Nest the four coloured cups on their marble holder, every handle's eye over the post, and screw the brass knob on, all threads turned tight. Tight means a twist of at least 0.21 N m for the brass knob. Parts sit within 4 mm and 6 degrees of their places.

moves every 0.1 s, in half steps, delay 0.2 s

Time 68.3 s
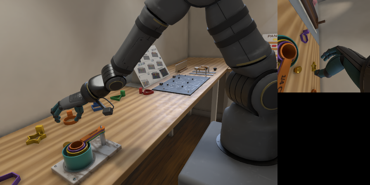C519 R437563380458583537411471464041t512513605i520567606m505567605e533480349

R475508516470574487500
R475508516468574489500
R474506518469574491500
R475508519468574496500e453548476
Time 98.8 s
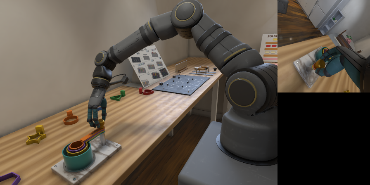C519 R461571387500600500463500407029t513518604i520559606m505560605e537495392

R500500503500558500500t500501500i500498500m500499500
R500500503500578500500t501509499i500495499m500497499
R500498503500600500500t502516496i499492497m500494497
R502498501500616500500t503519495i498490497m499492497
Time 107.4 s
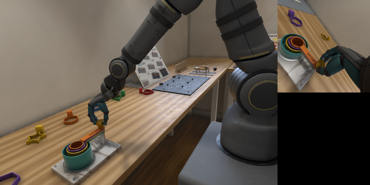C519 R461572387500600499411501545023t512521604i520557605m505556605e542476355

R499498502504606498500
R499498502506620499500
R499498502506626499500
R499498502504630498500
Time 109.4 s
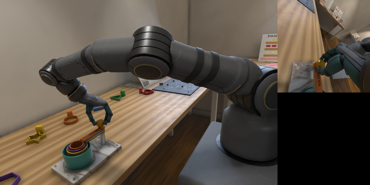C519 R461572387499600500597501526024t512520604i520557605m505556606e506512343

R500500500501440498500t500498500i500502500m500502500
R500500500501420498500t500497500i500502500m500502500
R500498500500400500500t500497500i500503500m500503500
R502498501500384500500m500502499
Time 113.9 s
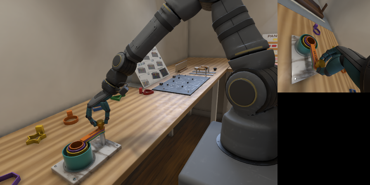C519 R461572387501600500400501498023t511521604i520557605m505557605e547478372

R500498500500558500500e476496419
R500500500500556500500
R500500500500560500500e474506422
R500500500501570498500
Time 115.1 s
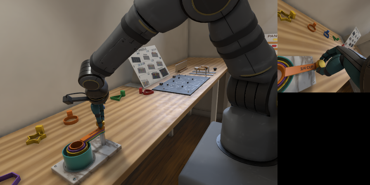C519 R461572387499600499495501600023t511521605i520556605m506556605e527487331

R500498500501632498500t506518494
R499498502498626499500
R499498502498614499500
R499498502498592499500
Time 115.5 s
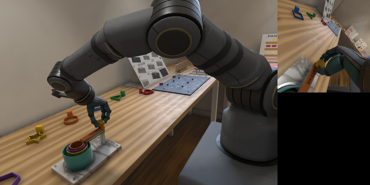C519 R461572387499600500566501575023t511521604i520556605m506556605e514501332

R499498502500556497500
hold
hold
hold
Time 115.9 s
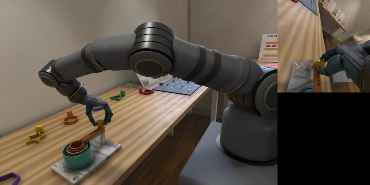C519 R461572387499600500596500528023t512521604i520557605m506557605e506511343

hold
R500500503500500500500
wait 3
R500498503500494500500t503512497i499493498m499494498
R499496502500486500500t501504500i500498500m500498500
R499496502500474500500t500499500i500501500m500501500
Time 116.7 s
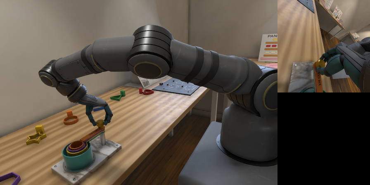C519 R461572387500600500597500524023t512521604i520557605m506557605e506512344

R499498502498460499500t500499500i500501500m501501500
R499498502498440499500t500498500i500502500m500502500
R502498501500422500500t500498500i500502500m500502500
R502498501500400500500t500497500i500503500m500503500
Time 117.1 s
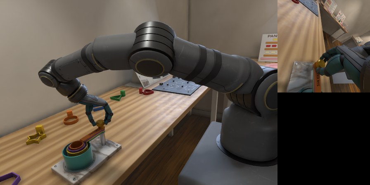C519 R461572387499600500593500536027t512519604i520559606m505559606e507510341

R502498501500384500500m500502499
R502498501501374498500
R502498501503370500500
R503500500503368500500
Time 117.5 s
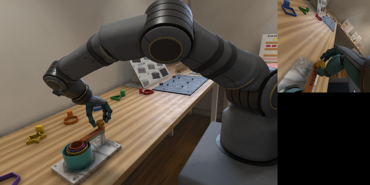C519 R461572387499600499569501572031t512517604i520561606m505561606e514500333

R503500500500368500500
R501500498500368500500m500500501
R501500498500370500500
R500502500500384500500
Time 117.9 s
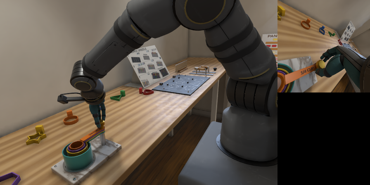C519 R461572387500600500491500600033t512516604i520562606m505562605e528487331

R502500501499400502500
R500498503499414502500
R499496504499428502500
R499494504499438502500e531492579
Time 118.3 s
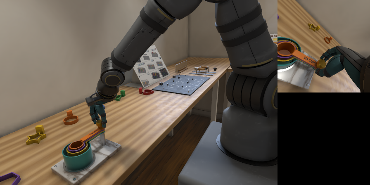C519 R461573386501600500429501571033t512516604i520562606m505562606e538478343

R499494504499444502500
R499496502499446502500
R499498502500440500500e524508581
R499498502497426500500e522516590
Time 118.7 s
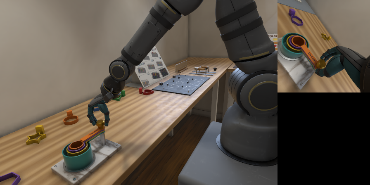C519 R462572387501600500407501538033t512516604i520562606m505562606e543476357

R499496502497412500500
R496494502496394502500
R496494502496382502500
R498496503496372502500
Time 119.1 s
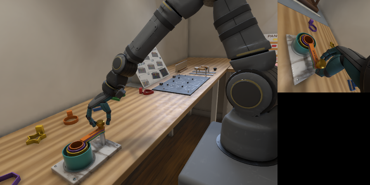C519 R462573387502600501400502498033t512516604i520562606m505562606e547478371

R499498504496372502500
R502500504497380500500
R502502504498398499500
R503502502498434499500
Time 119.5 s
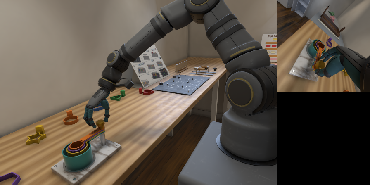C519 R461572386500600501425501434033t512516604i520562606m505562606e545487387

R502502501
R502500501500490500500
hold
hold
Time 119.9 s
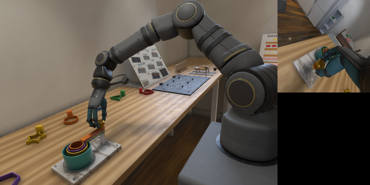C519 R461572387500600500463500407033t512516604i520562606m505562606e538496393

hold
R500500500500506500500t501505500i500494500m500494500
R500500500500512500500
R502500501500524500500t500505500i500494500m500494500
R502500501500538500500t500499500i500498500
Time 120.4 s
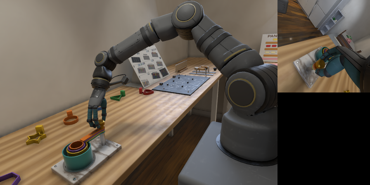C519 R461572387500600500463500407031t512517604i520561606m505561606e538496393

R502500501500558500500t501506499i499496499m500497499
R502500501500578500500t502514497i499493498m500494497
R502498501500600500500t502519495i499491497m500491496
R502498501500616500500
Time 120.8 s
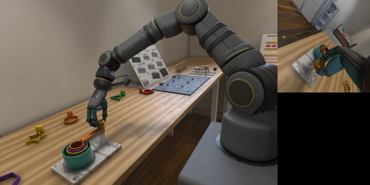C519 R461572387500600500446500416026t512519604i520557606m505557606e541492391

R502498501500626500500t503518495i498491498m499490497
R502500501500626500500
R502500501500610500500
R502500501500588500500
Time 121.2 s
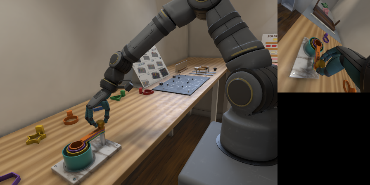C519 R461572387501600500410501456023t511520604i521556605m506556605e547482381

R502498501502572501500
R500498500502562501500
R500498500500558500500e476496419
R500500500500558500500
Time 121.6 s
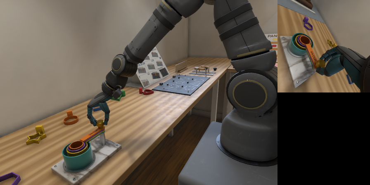C519 R461572387501600500402501521023t513521604i520557606m505556606e545476364

R500500500500560500500e474506422
R500500500501570498500
R502500501501588498500
R500498500504606498500
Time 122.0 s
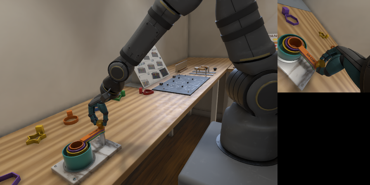C519 R461572387500600498415501553023t512521604i520556606m505556606e541476351

R500496500504620498500
R500496500504626498500
R500496500503630500500
R498498499503630500500
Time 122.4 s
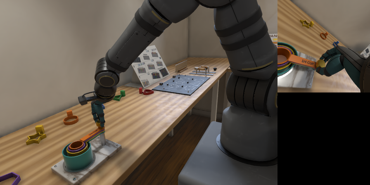C519 R461572387500600498457502590023t512521604i520556606m505556606e533482335

R498498499501632498500
R500498500501632498500
R500498500500632497500
R500498500500626497500
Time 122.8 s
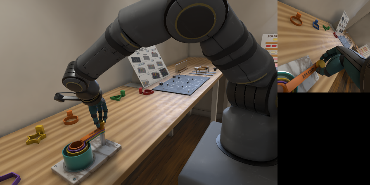C519 R461572387499600500531501595023t511521604i520556606m505556606e521495328

R500498500498616499500
R501498498498594499500t506518495i499491497m500490495
R501498498498560499500
hold
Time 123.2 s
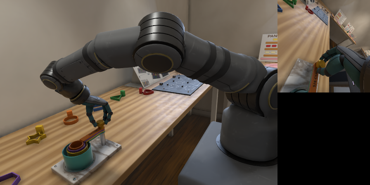C519 R461572387499600501587501549023t509521604i520556606m505557606e508508337

Rt507518495
R500498500498502499500
hold
hold
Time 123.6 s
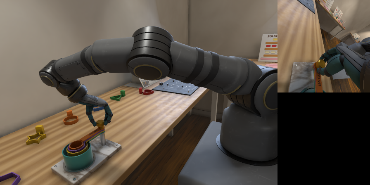C519 R461572387499600501597500525023t510521604i521556605m505557605e506512342

R500496500500494500500t506516496m500491497
R500496500500488500500t503507499i499496499m500496499
R500496500500476500500t499500500i500501500m500501500
R499498502500462500500t499499500
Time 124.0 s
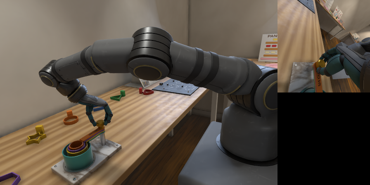C519 R461572387500600500597500526023t511521604i521556605m505557605e506512342

R499498502500446500500t499498500i500501500m500501500
R500498500500430500500t500498500i500501500m500502500
R502498501500414500500t500496500i500503500m500503500
R502498501500400500500i500504499m500504499
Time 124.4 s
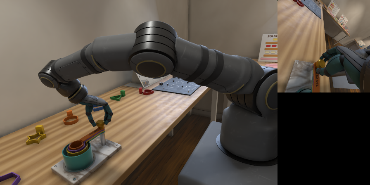C519 R461572387500600500590500544027t511519604i521558606m505559606e507509338

R502498501500392500500t500498500m500502500
R502500501501388498500t501500500i499502500m500501500
R502500501501386498500
R502500501500388500500i499500500
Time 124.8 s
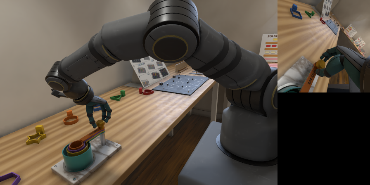C519 R461572387499600499561501579033t511516604i521561605m505562605e516500330

R503500500500398500500t501500500
R501500498500412500500i500499500
R500500500502442501500
hold
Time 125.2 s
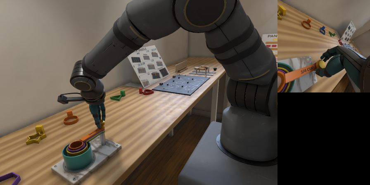C519 R461572387500600499493501600034t512516604i520563605m505563606e527488329

hold
hold
hold
Rt500505500i500495500m500494500
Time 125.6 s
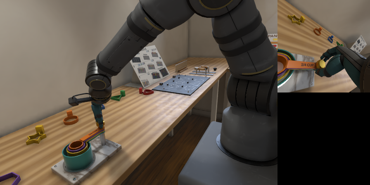C519 R461572387500600500468500595033t512516604i520562605m505563606e531484331

hold
Rt500505500i500495500m500494500
Rt500499500i500495500m500499499
Rt501506498i499497499m500496498
Rt502521494i498491497m500490496
Rt504532487i498485494m499484493
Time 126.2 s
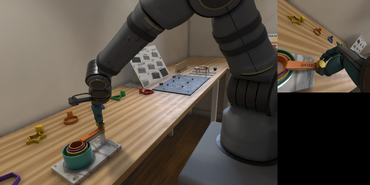C519 R461572387500600500468500595026t512519605i520557606m505558606e531484331

Rt504534485i498483494m499483493
R502498501500514500500t504534485m499483492
R503498502498536499500
R503498502498558499500m500483493
R505498504500572500500
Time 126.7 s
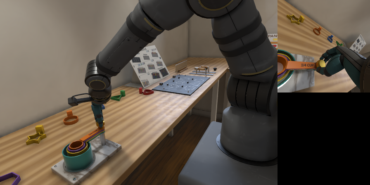C519 R461572387500600500472500596022t512522604i520556605m504557605e531484331

R506498502500576500500
R504498501500578500500
R504498501500576500500
R504498501500574500500t508533485m499482492
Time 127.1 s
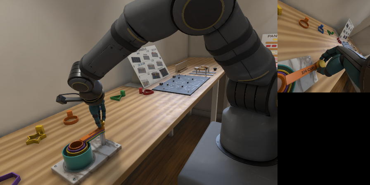C519 R461572387500600500511500599021t510522604i521556605m505557605e525490328

R504498501500572500500
R506498499500568500500
R506498499500566500500
R504498498498562499500t510533485
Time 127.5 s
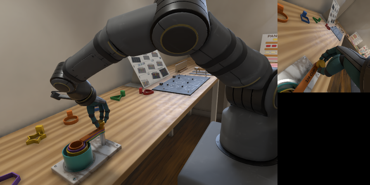C519 R461572387500600500551500586021t509522604i521555605m505557605e517498329

R504498498497560500500
R504498498497558500500t512533485
R505498496499556502500
R505498496500556500500
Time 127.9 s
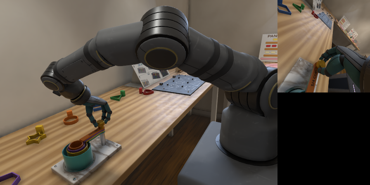C519 R461572387500600500578500563021t508522604i522555605m506557605e511505333

R505498496500548500500
R502498497498534499500
R502498497497522500500t512534484i496484494
R502498497499516502500
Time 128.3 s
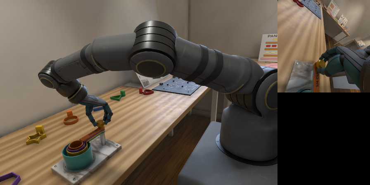C519 R461572387500600501593500537021t509522604i522555605m505557605e507510339

R502498497499514502500
R502498497500512500500
R502498497500510500500
hold
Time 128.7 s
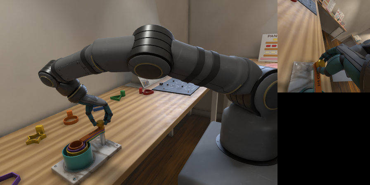C519 R461572387500600500596500529021t511522604i522555605m505557605e506511342

Rt511534484i496482493
hold
hold
R502498501500500500500
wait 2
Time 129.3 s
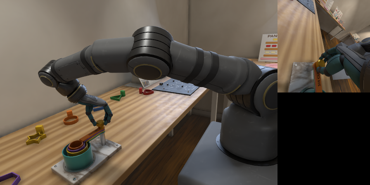C519 R461572387500600501597500526021t512522604i522555605m505557605e506512342

hold
Rt507522493i497489497m499489496
Rt501504499i499498499m500498499
Rt500499500i500501500m500501500
Rt500499500i500501500m500501500
Rt501499500i500502500m500502500
Rt501498500i500502500m500502500
Rt501495500i499506500m500505500
Ri498505500m500504500
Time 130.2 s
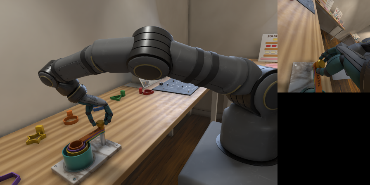C519 R461572387500600501597500526026t511519604i523557605m505559605e506512342

Rt501498500i498503500m500502500
hold
Ri499500500
hold
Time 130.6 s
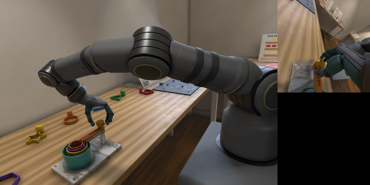C519 R461572387500600501597500526035t513515604i521563605m505563606e506512343

hold
R502480501t500496500i500505500m500504500
R502458501500500503500t500490500i500510500m500510500
R504438501504500511500t500488500i500512500m500512500
R508430499507500520500
R514434498510498530500
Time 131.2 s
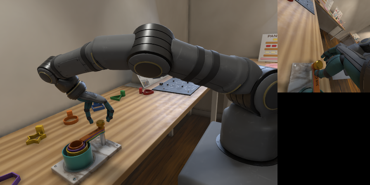C519 R461569387500600501597500526043t513512604i520567605m505567606e506511343

R516442495511498536500
R518448496514496538500
R518452496515496539500
R518456496514494538500
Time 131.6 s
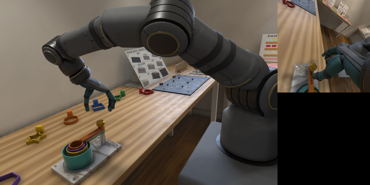C519 R463557386482598507595516527060t513503604i520575605m505576606e513499337

R518458496512492537500
R517464498510492533500
R514468498509494527500
R511474498509494522500
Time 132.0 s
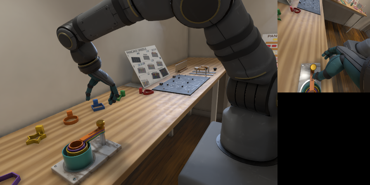C519 R464551385462592513589532532060t513503604i520576605m505576606e527488331

R508478499507496518500
hold
R503494502502498507500
hold
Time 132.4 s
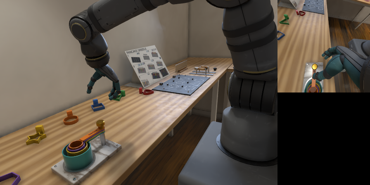C519 R466545385448584516582544537060t513503604i520576605m505576606e537481330

hold
hold
hold
hold
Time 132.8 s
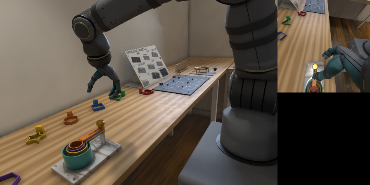C519 R466545385446583516581545538060t513503604i520576605m505576606e539480330

hold
hold
hold
hold
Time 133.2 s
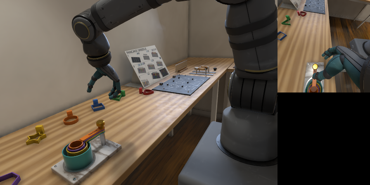C519 R466545385446583516581545538060t513503604i520576605m505576606e539480330

hold
hold
hold
hold
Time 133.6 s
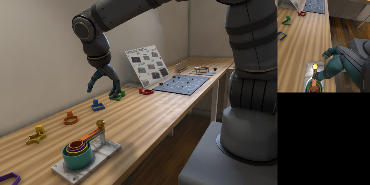C519 R466545385446583516581545538060t513503604i520576605m505576606e539480330

done
